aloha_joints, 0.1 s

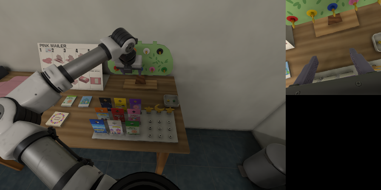R joints -67 100 73 111 94 80 137, 780 73 989, 49 -3 -87, -6 -100 0, 70. Torso joints 546. Base. Camera 252 2 1342, 72 2 -69, 3 -100 0
[-1.175, 1.752, 1.277, 1.937, 1.638, 1.399, 2.385, 0.64, 0.546, 0.000, 0.000, 0.000]

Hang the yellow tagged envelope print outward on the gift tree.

[-1.341, 1.692, 1.280, 2.117, 1.713, 1.343, 2.352, 0.64, 0.546, 0.000, 0.000, 0.000]
